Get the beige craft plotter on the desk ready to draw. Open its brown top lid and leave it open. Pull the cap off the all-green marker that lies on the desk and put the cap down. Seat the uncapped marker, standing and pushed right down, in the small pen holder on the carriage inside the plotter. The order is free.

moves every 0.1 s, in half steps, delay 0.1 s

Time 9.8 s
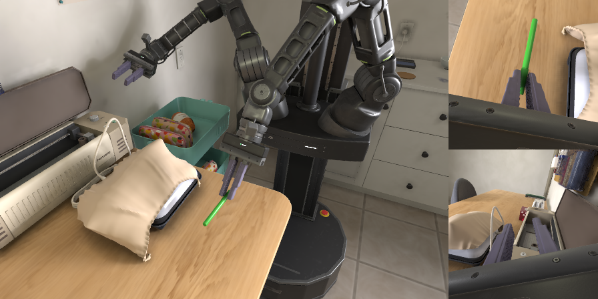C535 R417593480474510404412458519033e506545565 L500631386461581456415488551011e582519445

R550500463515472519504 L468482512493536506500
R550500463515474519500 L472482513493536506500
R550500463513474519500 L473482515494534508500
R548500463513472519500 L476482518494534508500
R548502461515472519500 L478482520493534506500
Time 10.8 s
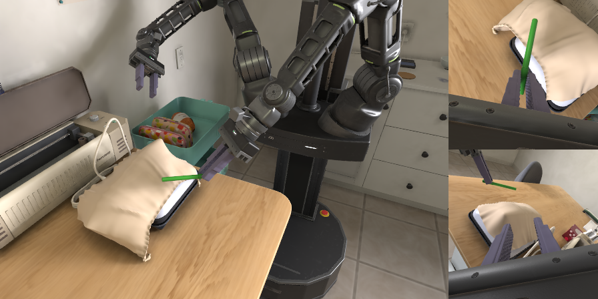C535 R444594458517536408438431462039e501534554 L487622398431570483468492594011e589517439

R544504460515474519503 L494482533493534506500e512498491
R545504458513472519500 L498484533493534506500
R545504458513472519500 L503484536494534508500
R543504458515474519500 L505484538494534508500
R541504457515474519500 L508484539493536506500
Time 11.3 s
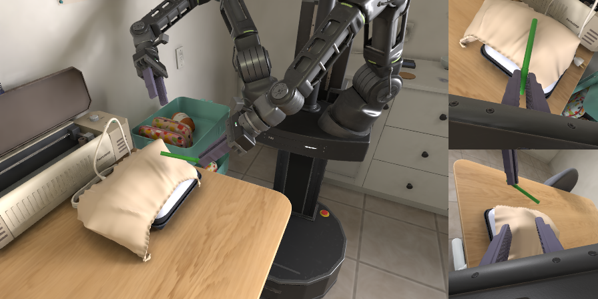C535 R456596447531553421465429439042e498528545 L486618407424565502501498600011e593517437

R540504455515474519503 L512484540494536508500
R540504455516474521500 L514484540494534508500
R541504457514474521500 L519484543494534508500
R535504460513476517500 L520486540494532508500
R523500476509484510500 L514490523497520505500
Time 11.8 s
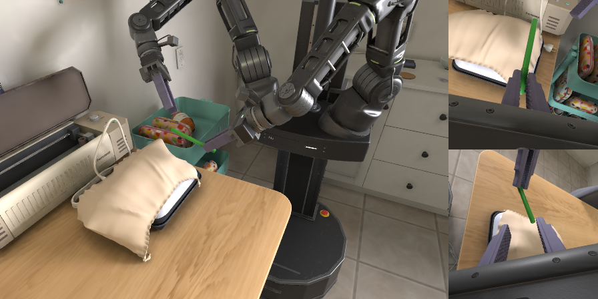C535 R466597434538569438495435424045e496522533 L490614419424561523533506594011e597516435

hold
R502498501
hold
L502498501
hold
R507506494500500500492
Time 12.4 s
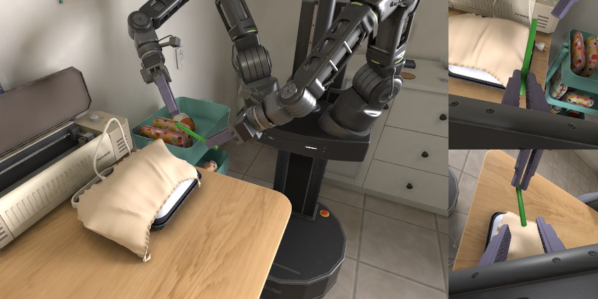C535 R467598433538571440498436423045e496521532 L491613419424561525535506593011e597516435

R514520482
R520528474498500500483
R522532472
R520528474500500498491
R515524480
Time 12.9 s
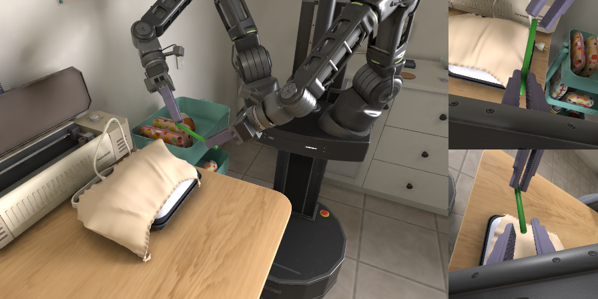C535 R471605427539570440498436424024e494519524 L491613419424561525535506593011e597516435

R511516487
R507506494
hold
hold
R502498501500500500476
hold
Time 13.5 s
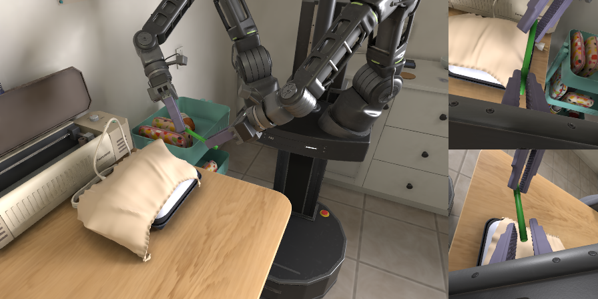C535 R472608425539570440497436423024e494518521 L491613419424561525535506593011e597516435

hold
hold
hold
hold
R502496501 L504500501
R500496502 L506500499
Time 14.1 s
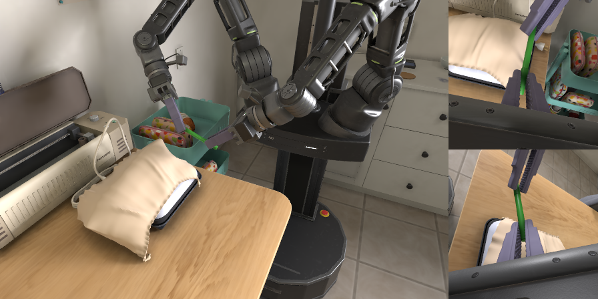C535 R472608425539570440497436423009e494518521 L491613419424560525535506593011e597516435

R497494503 L510502498
R491494506 L515506494
R487492507 L522510490
R480490509499502502500 L530514486
R482488511 L529508491
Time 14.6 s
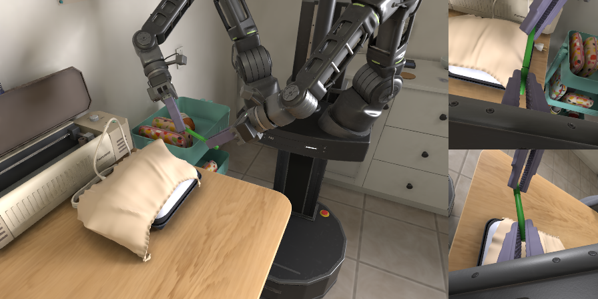C535 R470607425539570440497436423009e494518521 L493615418424560525535506593011e598516434

R485490508 L527510491
R489492505 L523508492
hold
hold
hold
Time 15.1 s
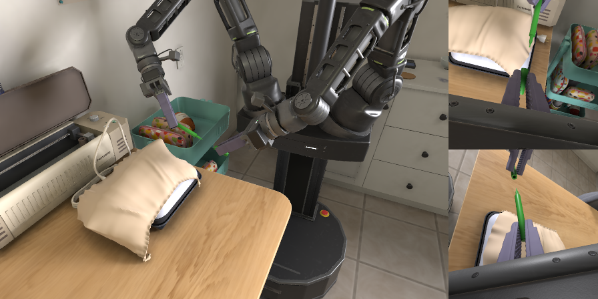C535 R467605427539570440497435424009e494518520 L498617416424561525535506593011e600516433

R502498501 L502498501
hold
R503498503 L503498503
hold
hold
hold
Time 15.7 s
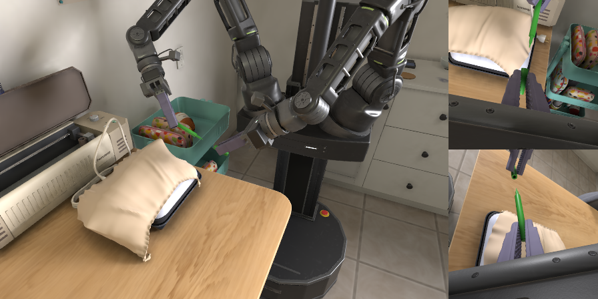C535 R467605427539570440497435424009e494518520 L498617417424561525535506593011e600516433

R469488533501492514500 L515518471499492488500
R436478564502486526500e500512539 L530542445498484476500e477502508
R423474573503484530500e501510535 L539554443497482472500
R422478569506482532500e501506520 L548562453497480470500
R425480562506482533500 L558570461497480470500
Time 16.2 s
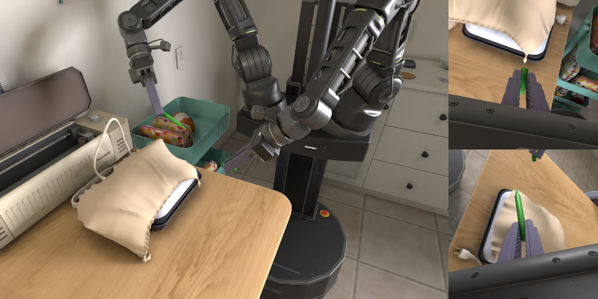C535 R451601441529578446520439423009e494520527 L506628405436575515523501597011e595517434

R427480555504482534500 L564576474495482472500
R428482549504482532500 L560576485496484476500
R432484542504482532500 L550568494498488482500
R434486533504482534500 L530554497499494490500
R435488529504484534500 L513540501499498496500
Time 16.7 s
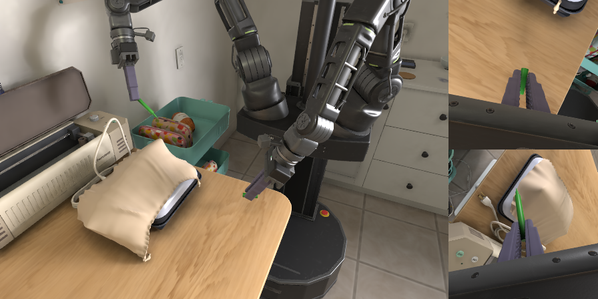C535 R430596454512587452551453428009e494520528 L519648401450586506511500599011e588520432

R439490521504484532500 L504530501
R442492515504484532500 L502526501500500500525
R442492506504482534500e493502496 L502514500
R444494500504482532500
R449496494502484532500 L502498501
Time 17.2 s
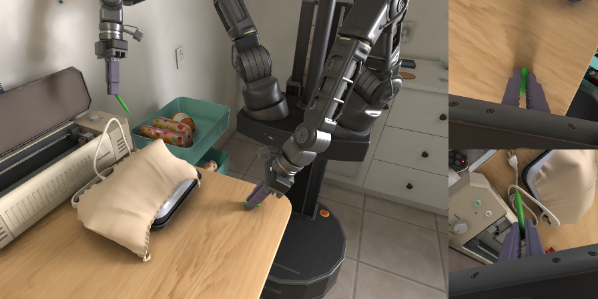C535 R413595457493589456574475437009e493520525 L519653401451587506511500599019e586523428

R451500487502484534500
R452500481504484534500
R456502472504482532500
R458504465504482532500
R459506461502484532500 L504496501500500500509
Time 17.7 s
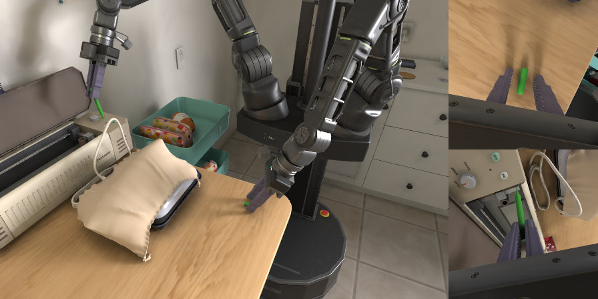C535 R400596451473586456587502451009e490520521 L519653401451587506511500599036e586523428

R463514458502484532500 L510484499
R465524461503486528500 L516466500500500500524
R476534477502492518500 L529438499
R488540495500498508500 L540414496500500500532
R499526502 L546404495
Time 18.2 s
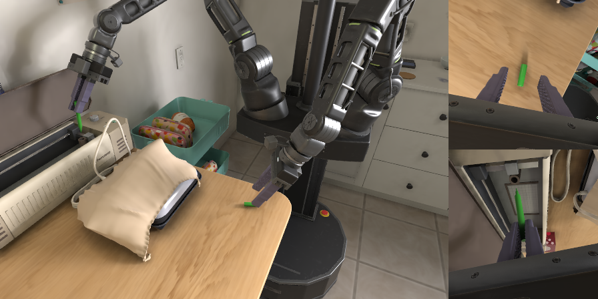C535 R391604443461580454589521461009e484525522 L525640400450587505511500599061e596516436

L547406497500500500519
L541420498
L531438498e552488528
L518466498
L506488500
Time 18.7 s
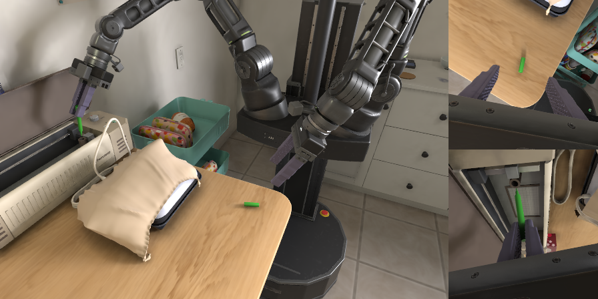C535 R391605443461580454589521460009e483525522 L534622399450587505511500599080e613510445

hold
L502498500
hold
hold
R500510502
R497522505
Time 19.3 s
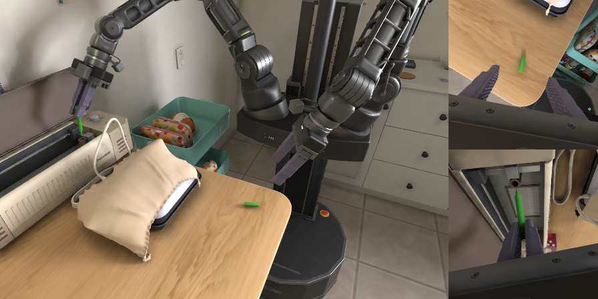C535 R391606443461580454589521460009e483525522 L534621399450587505511500599080e613510445

R495526505
R497522505
R497518505
R497516505
R497514505
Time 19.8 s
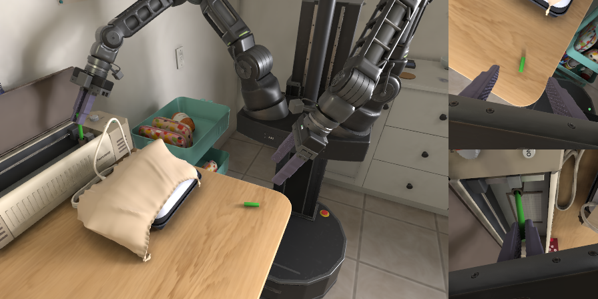C535 R389613444461580454589521460009e479529524 L534621399450587505511500599080e613510445

R499508502
R499504502500500498500
R498504500497500497500
R498504500497500495500
R496504501496500491500
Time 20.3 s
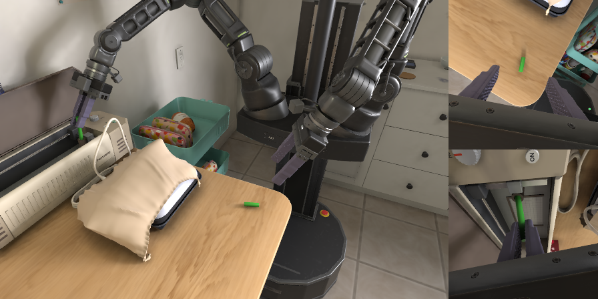C535 R388615444463580453590518460009e476531525 L534621399451587505511500599080e613510445

R491506504489500482500
R489510507486500477500
R495508505492500484500
hold
R504496501
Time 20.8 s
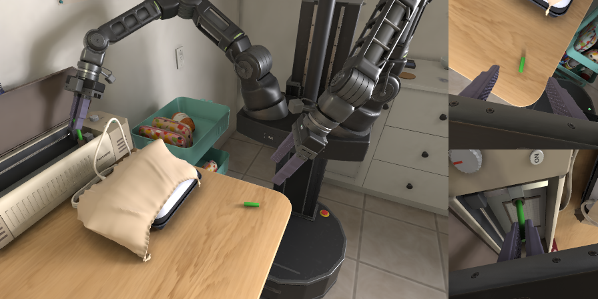C535 R386617445475581447591502459009e470540529 L534621399451587505511500599080e613510445

hold
R500500502
R500510502498500499500
R500520502497500495500
R502522501
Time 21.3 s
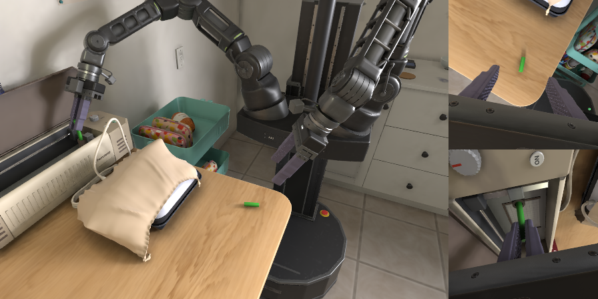C535 R386620446476581446591500459009e468542529 L534621399450587505511500599080e613510445

R502516500
R502506500
hold
R504500501
hold
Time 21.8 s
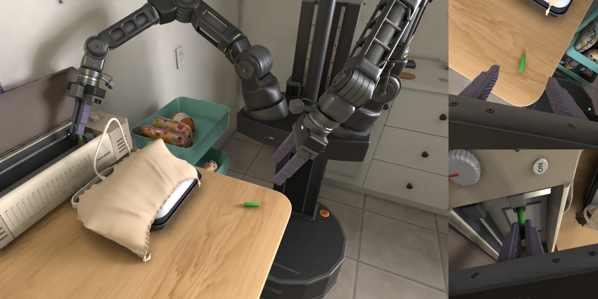C535 R386623445476581446591499459009e468543529 L534621399450587505511500599080e613510445

R502498501500500500521
hold
hold
hold
hold
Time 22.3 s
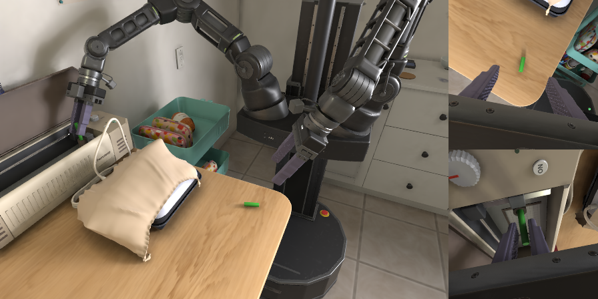C535 R386623445477581446591499459028e468544530 L534621399451587505511500599080e613510445

hold
R502496501500500500508
R506476507
R508450516500500500510
R512434522
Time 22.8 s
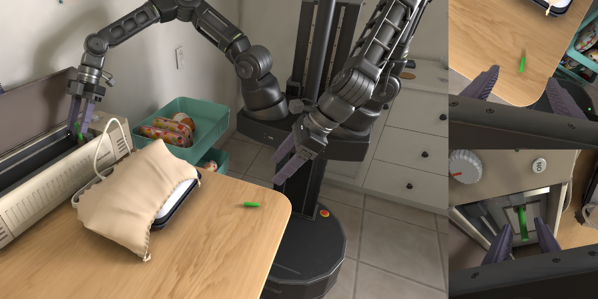C535 R386617447477581446591499459047e470541530 L534621399451587505511500599080e613510445

R515428525500498500514
R516420529e538462503
R517412533500500500518
R517406533
R517408535
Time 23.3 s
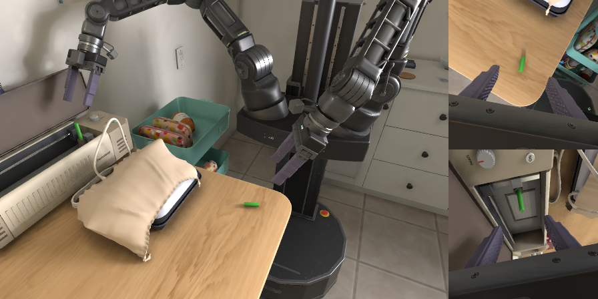C535 R390595455476581446591500459075e480531531 L534621399451587505511500599080e613510445

R512438524
R506476509
hold
hold
hold
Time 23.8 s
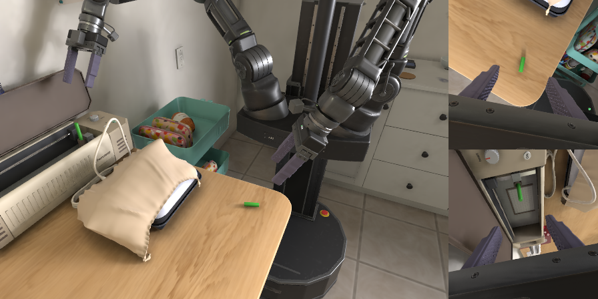C535 R391587458477581446591499460075e483528531 L534621399451587505511500599080e613510445

hold
hold
hold
hold
hold
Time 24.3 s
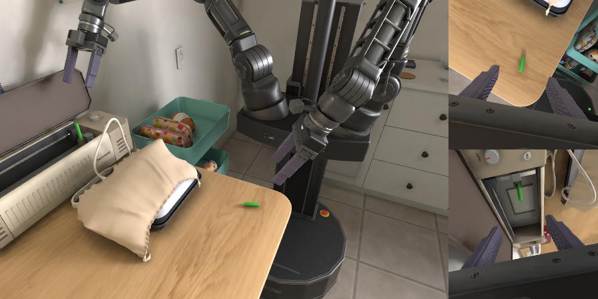C535 R391587458477581446591499460075e483528531 L534621399450587505511500599080e613510445

hold
hold
hold
hold
hold
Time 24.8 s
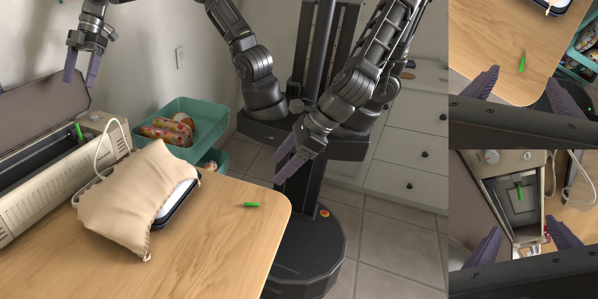C535 R391587458477581446591499460075e483528531 L534621399450587505511500599080e613510445

done
